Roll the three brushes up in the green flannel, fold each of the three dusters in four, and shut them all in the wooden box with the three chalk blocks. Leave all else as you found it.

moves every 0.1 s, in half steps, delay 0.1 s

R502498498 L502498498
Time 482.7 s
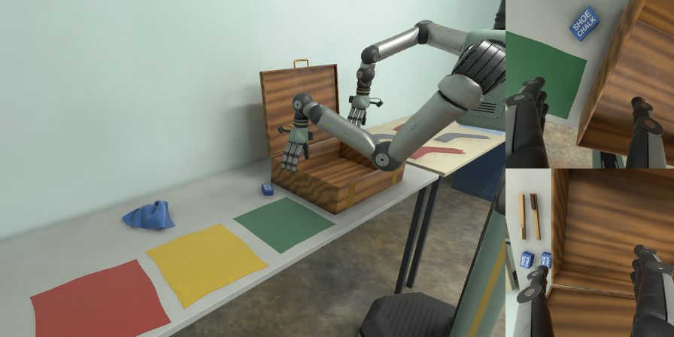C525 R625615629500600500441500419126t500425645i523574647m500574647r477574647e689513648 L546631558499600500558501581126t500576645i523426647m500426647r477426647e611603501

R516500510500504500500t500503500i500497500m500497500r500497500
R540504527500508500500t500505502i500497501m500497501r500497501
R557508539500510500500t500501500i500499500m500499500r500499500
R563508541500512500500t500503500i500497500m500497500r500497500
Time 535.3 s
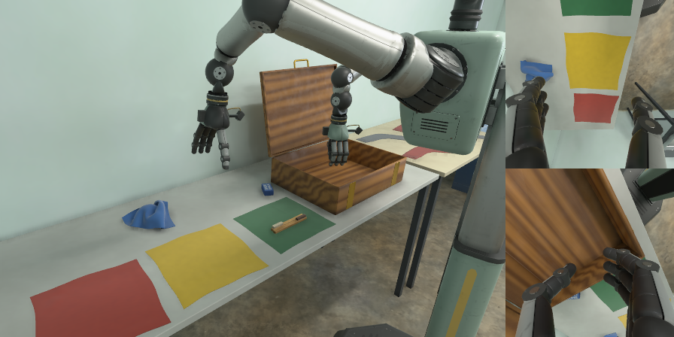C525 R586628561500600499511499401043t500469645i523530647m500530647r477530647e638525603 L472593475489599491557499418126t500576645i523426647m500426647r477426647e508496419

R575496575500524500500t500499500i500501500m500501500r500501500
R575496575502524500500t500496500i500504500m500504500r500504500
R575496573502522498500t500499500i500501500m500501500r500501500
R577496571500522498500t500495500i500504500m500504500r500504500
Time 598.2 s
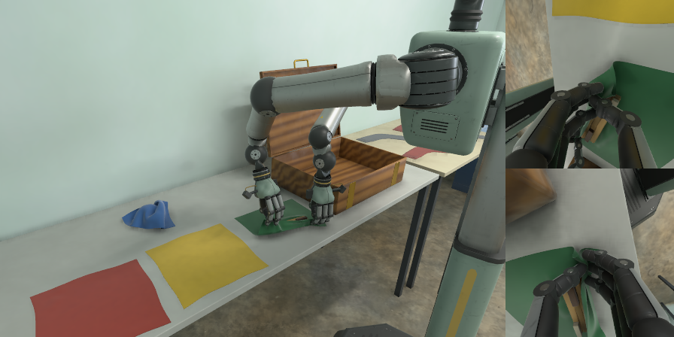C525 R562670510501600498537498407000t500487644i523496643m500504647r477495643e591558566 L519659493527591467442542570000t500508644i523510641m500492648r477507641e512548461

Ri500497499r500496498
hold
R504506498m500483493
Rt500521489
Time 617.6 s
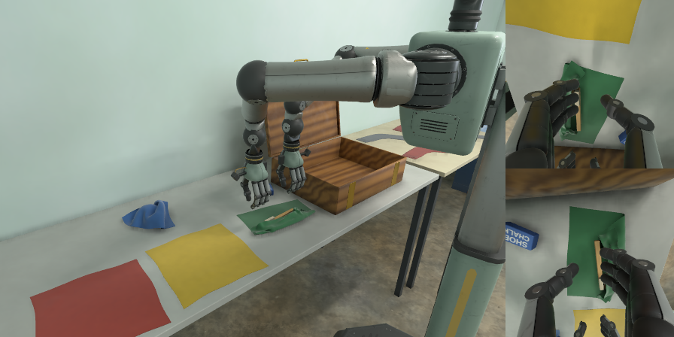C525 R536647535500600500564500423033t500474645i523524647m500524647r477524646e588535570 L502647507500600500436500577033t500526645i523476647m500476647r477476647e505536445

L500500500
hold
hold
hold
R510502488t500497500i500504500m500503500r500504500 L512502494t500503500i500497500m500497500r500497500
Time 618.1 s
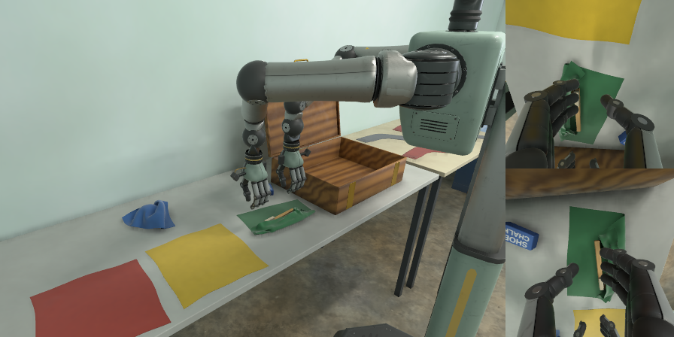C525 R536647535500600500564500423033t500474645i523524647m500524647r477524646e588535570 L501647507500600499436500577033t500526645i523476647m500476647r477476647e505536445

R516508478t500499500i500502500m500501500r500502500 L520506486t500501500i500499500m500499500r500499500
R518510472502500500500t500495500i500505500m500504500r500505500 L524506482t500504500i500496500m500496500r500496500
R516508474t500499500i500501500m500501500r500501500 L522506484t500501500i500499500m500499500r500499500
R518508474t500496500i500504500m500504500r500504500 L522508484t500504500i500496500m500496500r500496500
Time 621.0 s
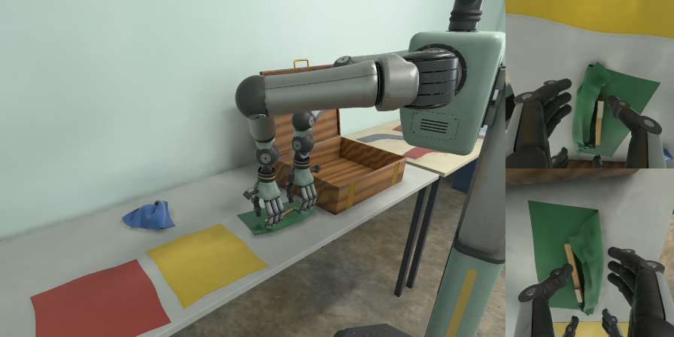C525 R544658521500600500564500423052t500466645i523536647m500536647r477535647e586544565 L512659498500600500437500578055t500536645i523464647m500464647r477464647e504543439

R502508502t500501500i500499500m500499500r500499500 L500510500t500496500i500502500m500502500r500502500
R504508502t500507498i500496499m500496499r500496499 L502508500t500499500
R504506502t500501500i500498500m500498500r500498500 L502508500t500497500
R502506502t500503500i500495500m500495500r500495500 L502510500t500499500m500502500r500502500
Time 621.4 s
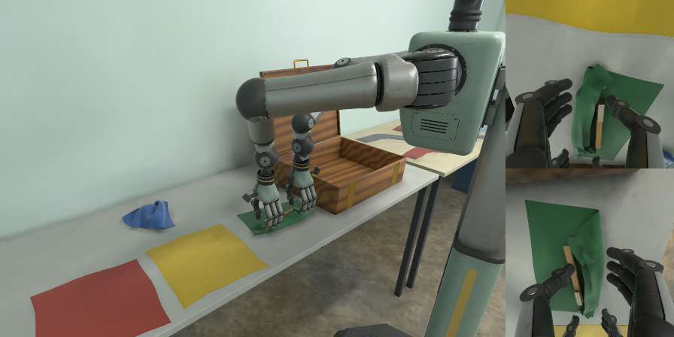C525 R544660521500600500564500423047t500469644i523533647m500533646r477533646e586546565 L511662498500600500438500578052t500534645i523465647m500465647r477465647e504545439

R502508502i500499500m500499500r500499500 L502510498t500498500i500501500m500501500
R502508502t500507499i500497499m500497499r500497499 L502510498t500494499i500504499m500504499r500504499
R502506502t500501500i500498500m500498500r500499500 L502508500500502500500t500499500i500502500m500502500r500502500
R502506500t500502500i500495500m500495500r500496500 L502508500t500499500i500501500m500501500r500501500
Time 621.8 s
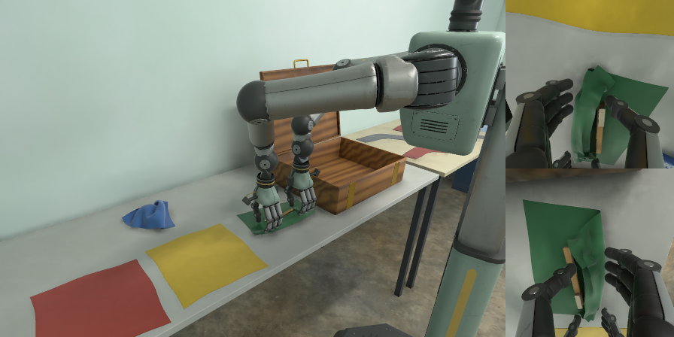C525 R544662522500600501564500423040t500472644i523530646m500530646r477530646e586547565 L511665497500600500438500579045t500531645i523468646m500468646r477468646e505547440

R502506500 L502508500t500497500i500502500m500502500r500502500
R502508500t500502500i500499500m500499500r500499500 L502510500t500500501i500501500m500501500r500501500e502500512
R502508502t500507499i500498500m500498500r500498500e498500498 L502510500t500498500e504502512
Rt500500501i500499500m500499500 L500506500t500501500i500501500m500501500r500501500
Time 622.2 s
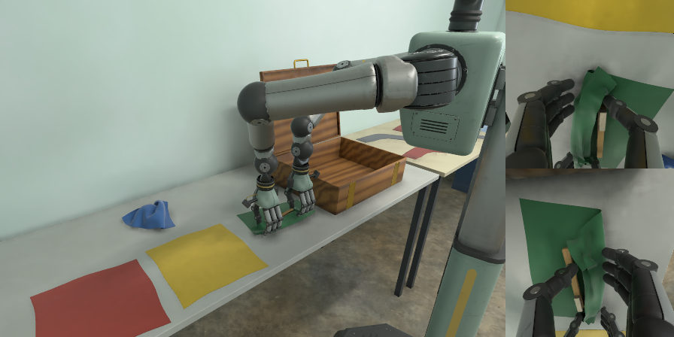C525 R544664522500600500564500423035t500474644i523527646m500527646r477528646e586548564 L511667497500600500439500579044t500530645i523469646m500469646r477469647e505547441

R502500502 L502502500
hold
Rt500498500 Li500501500m500501500
hold
hold
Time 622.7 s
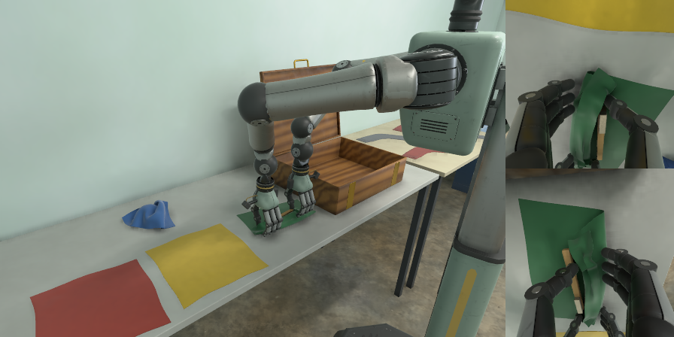C525 R544664522500600501564500423035t500473645i523526646m500526646r477526646e586548564 L511668497500600500439500579044t500531645i523470646m500470646r477470647e505548441

Rt500504500i500497500m500497500r500498500 Lt500497500i500503500m500503500r500503500
Rt500505500i500495500m500496500r500496500 Lt500495500i500505500m500505500r500505500
Rt500505500m500496500 Lr500505500
Rt500505500i500495500m500496500r500496500 Lt500495500i500505500m500505500r500505500
Rt500505500i500495500m500496500r500496500 Lt500495500i500504500m500505500r500505500
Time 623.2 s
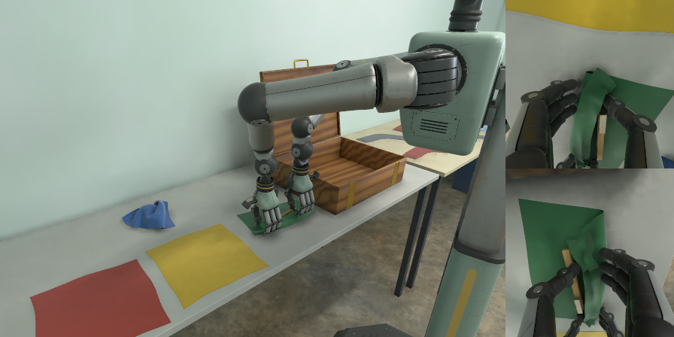C525 R544664522500600501564500423029t500476645i523522646m500523646r477523646e586548564 L511668497500600500439500579036t500528645i523474646m500474646r477473647e505548441

Rt500505500m500496500r500496500 Lt500495500i500504500m500505500r500505500
Rt500505500i500495500m500496500r500496500 Lt500495500i500504500m500505500r500505500
Rt500505500i500495500m500496500r500496500 Lt500495500i500504500m500505500r500505500
Rt500505500m500496500r500496500 Lt500495500i500504500m500505500r500505500
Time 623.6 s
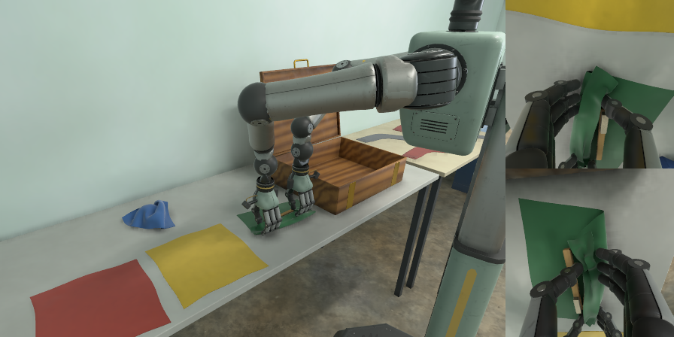C525 R544664522500600501564500423018t500482645i523516646m500518646r477518646e586548564 L511668497500600500439500579025t500522645i523479646m500480646r477479647e505548441

Rt500505500i500495500m500496500r500496500 Lt500495500i500504500m500505500r500505500
Rt500505500i500495500m500496500r500496500 Lt500495500i500504500m500505500r500505500
Rt500505500i500495500m500496500r500496500 Lt500495500i500504500m500505500r500505500
Rt500505500i500495500m500496500r500496500 Lt500495500i500504500m500505500r500506500
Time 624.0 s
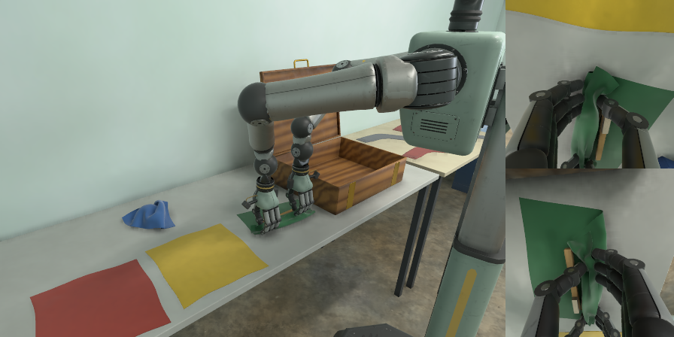C525 R544664522500600501564500423009t500487645i523511647m500514646r477514646e586548564 L511668497500600500439500579014t500517645i523483646m500485647r477484647e505548441

Rt500505500i500495500m500495500r500496500 Lt500495500i500504500m500505500r500506500
Rt500505500i500495500m500495500r500496500 Lt500495500i500504500m500505500r500506499
Rt500506500i500495500m500495500r500496501 Lt500495500i500504500m500505500r500506499
Rt500506500i500495500m500495500r500496501 Lt500495500i500504500m500505500r500506500
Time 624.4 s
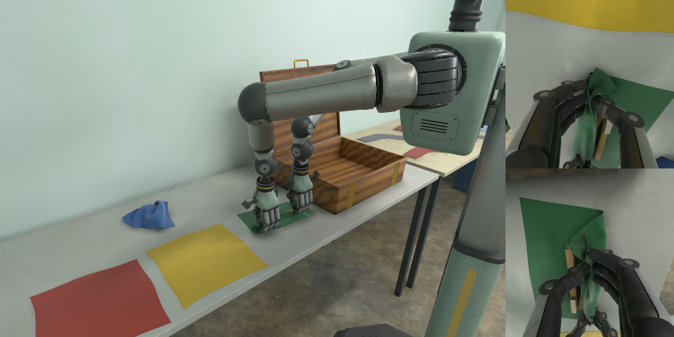C525 R544664522500600501564500423000t500492645i523506647m500510647r477510646e586548564 L511668497500600500439500579004t500512645i523488646m500490647r477490647e505548441

Rt500507499i500495500m500494499r500495500 Lt500495500i500505500m500506500r500505500
Rt500503499m500495499r500494500 Lt500495500i500505500m500507499r500505500
Rm500497498r500493499 Lt500494500i500505500m500508499r500506500
Rt500507497i500498499m500494498r500497499 Lt500498499i500505500m500504498
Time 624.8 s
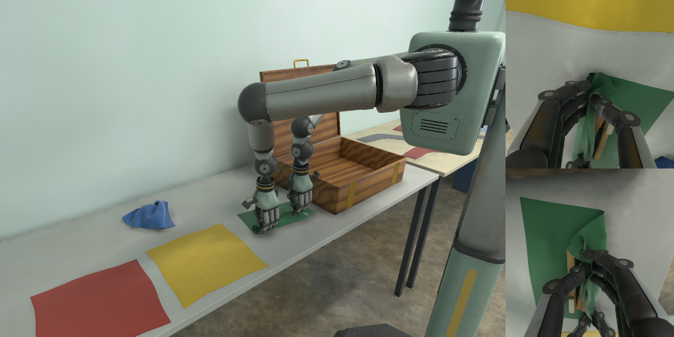C525 R544664522500600501564500423000t500492647i523501647m500510648r477505647e586548564 L511668497500600500439500579000t500509646i523493647m500492648r477495647e505548441

Rt500517492i500494497m500489496r500494497 Li500505500
Rt500525485i500489494m500485493r500490494 Li500505500r500503499
Rt500528483i500488494m500482492r500489494 Lt500488495i500503498m500510496r500506497
Lt500479490i500506496m500514494r500510495
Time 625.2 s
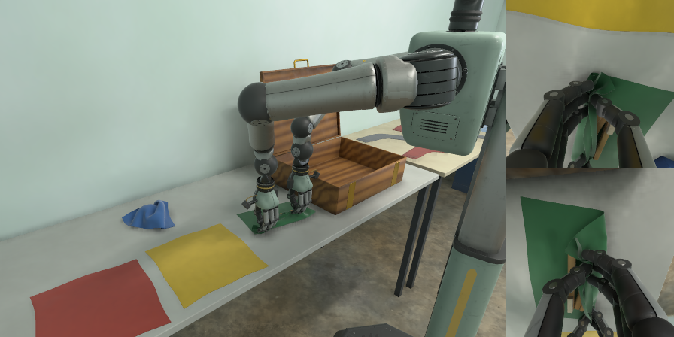C525 R544664522500600501564500423000t500496645i523493643m500512648r477498644e586548564 L511668498500600500439500579000t500510646i523498647m500492648r477498647e505548441

Ri500497498r500495497 Lt500472484i500510494m500519492r500514493
Li500508495m500520491r500512493
hold
Li500501499
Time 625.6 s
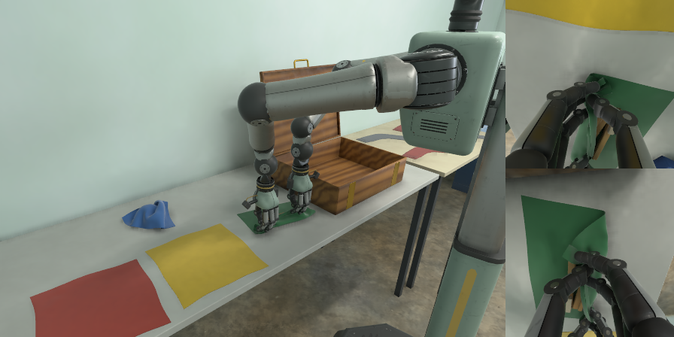C525 R544664522500600500564500423000t500497645i523488640m500513648r477496643e586548564 L511668498500600500439500579000t500504644i523507641m500488650r477502646e505548441

hold
hold
Lt500480487
hold
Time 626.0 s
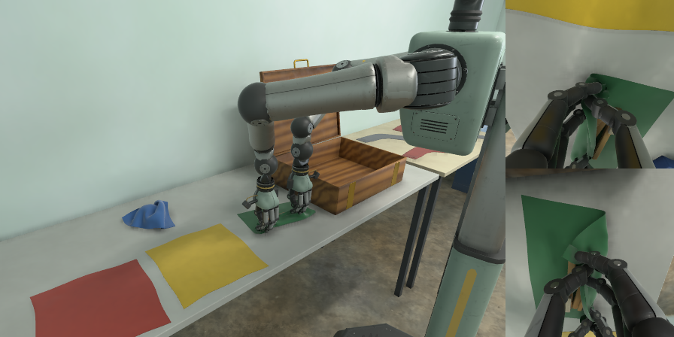C525 R544664522500600500564500423000t500497645i523488640m500513648r477496643e586548564 L511668498500600500439500579000t500500642i523507640m500487650r477502645e505548441

R504496500 L500494498
R504490500 L502488496
R504484498498502500500 L502482496
R504482498 L502480496498498500500t500482489
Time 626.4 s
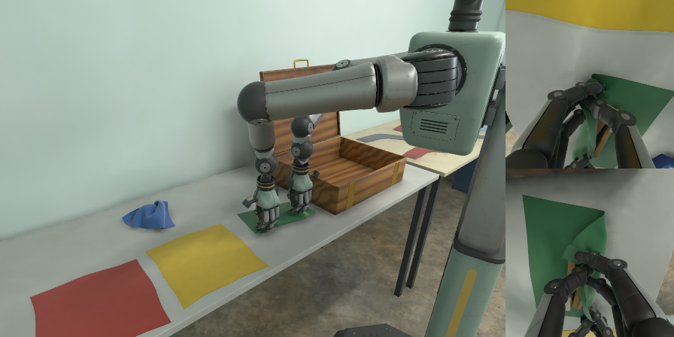C525 R544663522500600500564500423000t500497645i523488640m500513648r477496643e586547564 L512666497500600500439500579000t500500642i523507640m500487650r477503645e505547441

R504484496 L502480496498496500500
R504484496 L502480496
R504484494 L502480494500498502500
R506486492 L504482494
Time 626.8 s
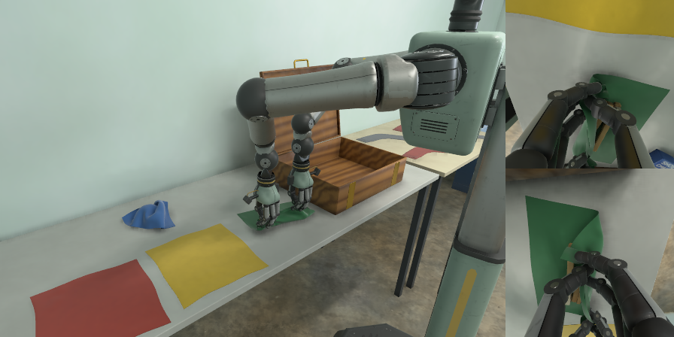C525 R544660521500600500563500423000t500497645i523488640m500513648r477496643e586546565 L512662497500600500437501578000t500500642i523507640m500487650r477503645e505545440

R508488486 L506484492500498500500
R510490484 L508484488
R512492482 L510486484r500509495
R514494480 L510488482
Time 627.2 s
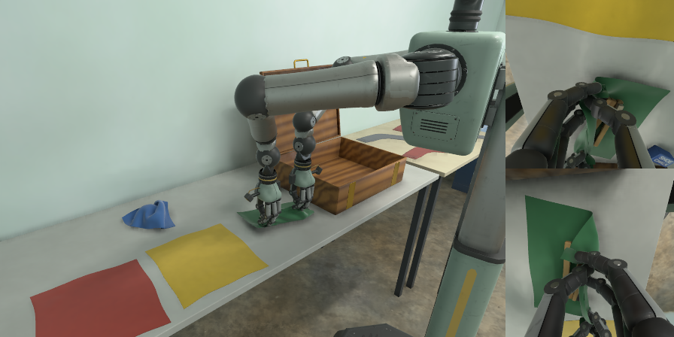C525 R545657517500600499563500423000t500497645i523488640m500514648r477496643e585544564 L513659494500600500436500577000t500500642i523507640m500486650r477503645e504543436

R514494480 L512490478
R512494480 L514490476
R512496480 L512492476
R512500480 L512494476
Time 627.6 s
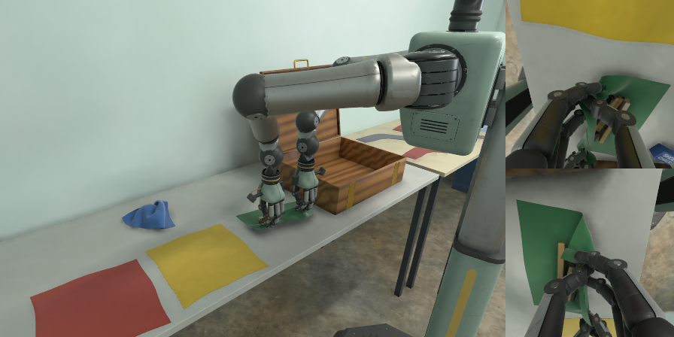C525 R547657512500600500563500423000t500497645i523488640m500514648r477496643e585545563 L515657489500600500436500577000t500500642i523507640m500486650r477503645e503542432

R512504480 L512496478
R512506482 L512500478
R512508484 L512504478
R512510484 L512508480
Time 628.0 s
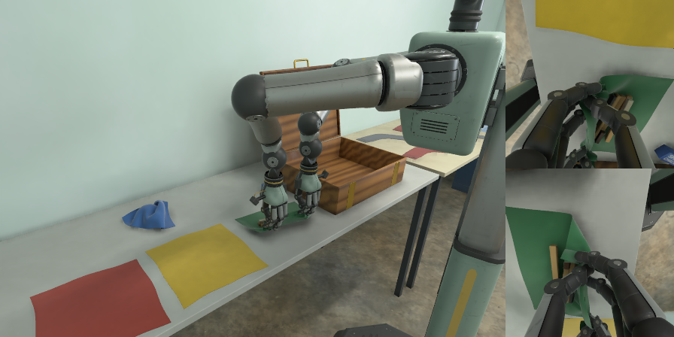C525 R549658508500600500563500423000t500497645i523488640m500514648r477496643e584547560 L518658485500600500436500577000t500500642i523507640m500486650r477503645e503542428

R512512482 L512512480
R512512482 L512512478
R512512484 L512512478
R512512484 L512514478
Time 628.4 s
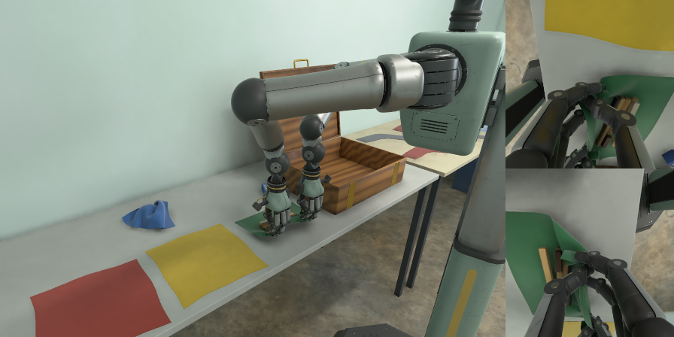C525 R551660504500600499563500423000t500497645i523488640m500514648r477496643e583549558 L519660481500600500436500577000t500500642i523507640m500486650r477503645e503543425

R512512484 L512514480
R510512484 L510512482
R510512486 L510512482
R508512488 L508512482
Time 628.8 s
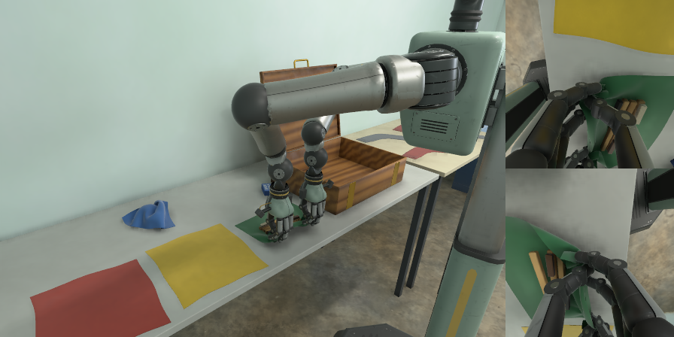C525 R552663501500600500563500423000t500497645i523488640m500514648r477496643e582551556 L521663477500600500436500577000t500500642i523507640m500486650r477504645e503545423

R508512488 L508510484
R508510490 L508510486
R506510492 L508510486
R506510492 L506510486
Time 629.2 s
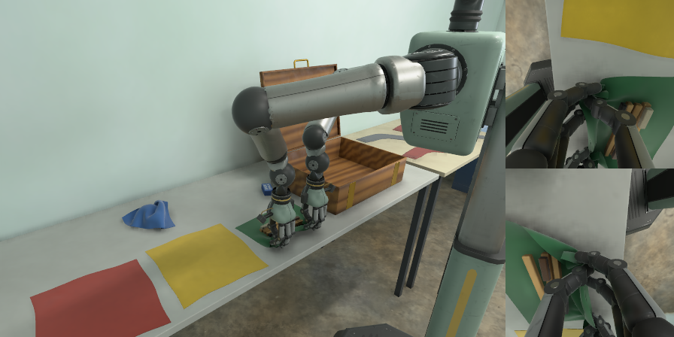C525 R553666498500600500563500423000t500497645i523488640m500514648r477496643e582554553 L523666473500600500436500577000t500500642i523507640m500486650r477504645e503547420

R506508494 L504508490
hold
R504500500
L502498498
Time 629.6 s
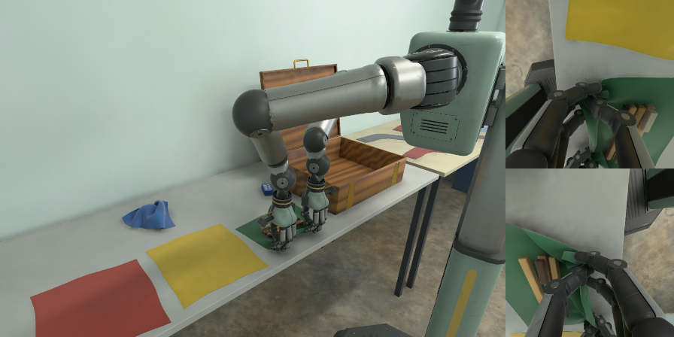C525 R554667497500600500563500423000t500497645i523488640m500514648r477496643e582555552 L523667472500600500436500577000t500500642i523507640m500486650r477504645e503547419

hold
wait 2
R508500492e496496494 L506498492e500494500
R512500484 L510498484
R514500482 L512500480
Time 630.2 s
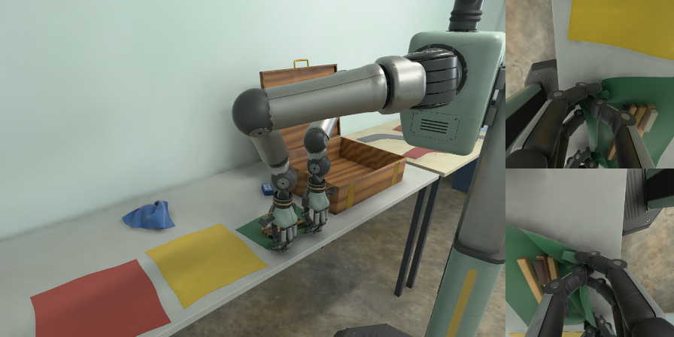C525 R554667495500600499563500423000t500497645i523488640m500514648r477496643e581555551 L524667470500600500436500577000t500500642i523507640m500486650r477504645e503547419

R516500482 L514500480
R514500482 L514500480
R514500482 L514500480e504508478
R512500480 L514500480e506514472
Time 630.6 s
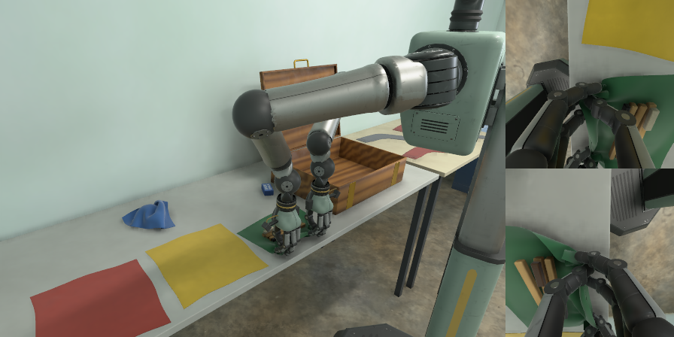C525 R556668491500600500563500423000t500497645i523488640m500514648r477496643e581556549 L526668466500600500436500577000t500500642i523507640m500486650r477504645e504547416

R512500480 L514500482e506514472
R512500480 L512500480
R514500480 L512498482
R514500482 L514498482
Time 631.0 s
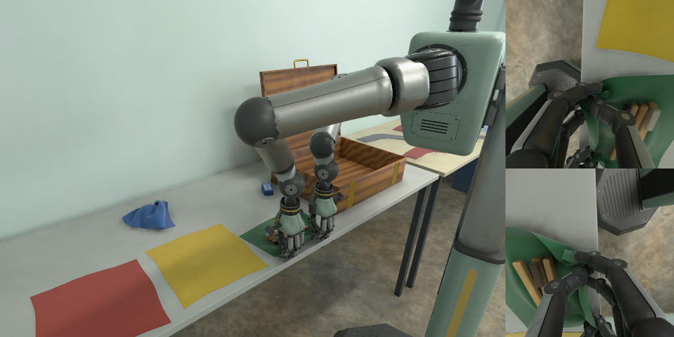C525 R559668487500600500563500423000t500497645i523488640m500514648r477496643e580557546 L528668462500600500436500577000t500500642i523507640m500486650r477504644e505549410

R514500482e502516488 L514500482
R512500480e506522490 L514500482
R512500482e504518490 L512500482
R508498490e502512492 L508498488
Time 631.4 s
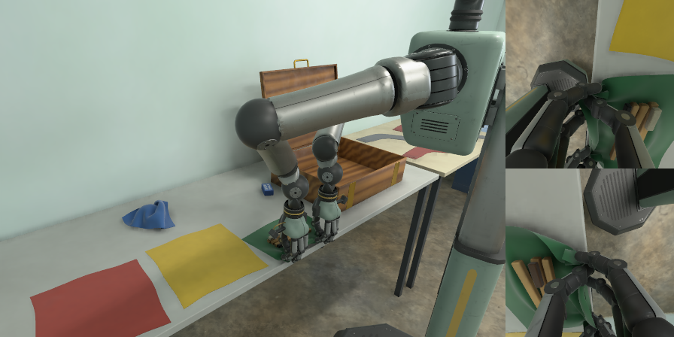C525 R561668482500600500563500423000t500497645i523488640m500514648r477496642e580560544 L531668458500600500436500577000t500500642i523507640m500486650r477505644e505549407

Re502508498
L502498500
hold
hold
